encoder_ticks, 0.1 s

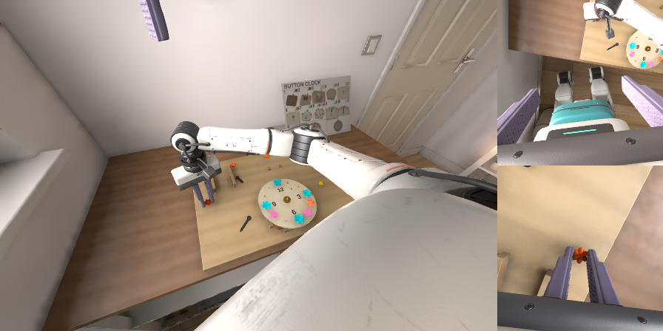R joints 67 27 -72 87 -109 97 -121, 486 -131 51, -5 0 -100, 6 100 0, 22. L joints 150 -3 -103 55 -31 112 -117, 340 -29 531, 0 0 -100, 0 -100 0, 128. Torso joints 330. Base. Camera 136 -49 542, 57 -43 -70, -60 -80 0
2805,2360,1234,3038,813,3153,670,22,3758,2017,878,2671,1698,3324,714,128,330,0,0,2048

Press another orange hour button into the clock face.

2806,2436,1251,3158,845,3184,688,14,3758,2017,878,2671,1698,3324,715,128,330,0,0,2048
